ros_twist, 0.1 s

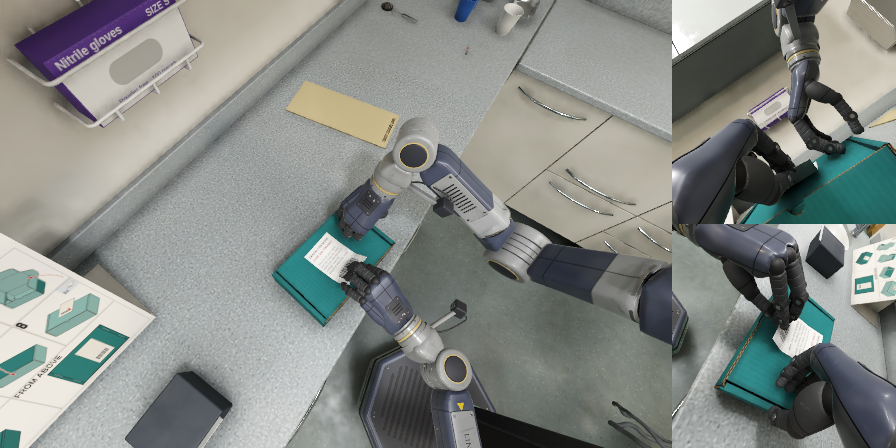R 498 -310 92, -4 -24 -97, 43 87 -24, 24, tips 15 27 124, 21 65 125, 4 67 125, -12 68 122, -27 70 109. L 484 -205 104, 75 -36 -56, -50 24 -83, 0, tips 16 -41 123, 21 -50 126, 6 -51 125, -11 -45 120, -28 -49 109. Base. Camera 499 -27 694, 9 -39 -91, -93 -37 6

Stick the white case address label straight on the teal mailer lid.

right_twist: {linear: {x: 0.000, y: 0.000, z: 0.000}, angular: {x: 0.00, y: 0.00, z: 0.00}}
right_gripper: {position: 0.025}
right_thumb: {thumb_x: 0.000, thumb_y: 0.000, thumb_z: 0.000}
right_index: {index_x: 0.000, index_y: 0.000, index_z: 0.000}
right_middle: {middle_x: 0.000, middle_y: 0.000, middle_z: 0.000}
right_ring: {ring_x: 0.000, ring_y: 0.000, ring_z: 0.000}
right_little: {little_x: 0.000, little_y: 0.000, little_z: 0.000}
left_twist: {linear: {x: 0.003, y: 0.003, z: 0.010}, angular: {x: 0.00, y: 0.00, z: 0.00}}
left_gripper: {position: 0.000}
left_thumb: {thumb_x: 0.000, thumb_y: 0.000, thumb_z: 0.000}
left_index: {index_x: 0.000, index_y: 0.000, index_z: 0.000}
left_middle: {middle_x: -0.005, middle_y: 0.004, middle_z: -0.014}
left_ring: {ring_x: -0.005, ring_y: 0.005, ring_z: -0.013}
left_little: {little_x: 0.000, little_y: 0.000, little_z: 0.000}
cmd_vel: {linear: {x: 0.000, y: 0.000}, angular: {z: 0.00}}
